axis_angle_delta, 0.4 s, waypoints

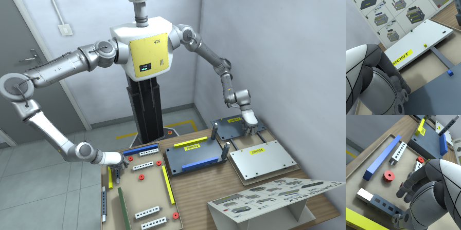R 450 -381 37, -1 1 -100, 28 96 0, 31, tips 15 27 134, 26 74 136, 7 74 135, -11 43 72. L 633 334 33, 20 -5 -98, -95 24 -21, 0, tips 22 -47 87, 18 -52 135, 7 -47 80, -11 -44 71. Base. Camera 1001 -354 871, -62 34 -71, 50 87 -2

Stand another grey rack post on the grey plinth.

right position: 0.2 0.6 -0.2; rotation: -0.65 -0.61 -0.45 0.1; gripper: 3.1; thumb: 0.0 0.0 0.0; middle: 0.0 0.0 0.1; ring: 0.0 0.0 0.0
left position: 0.0 0.0 0.0; thumb: 0.0 0.0 0.0; index: 0.0 0.0 0.0; middle: 0.0 0.1 0.1; ring: 0.0 0.0 0.0
base: 0.0 0.0 0.0
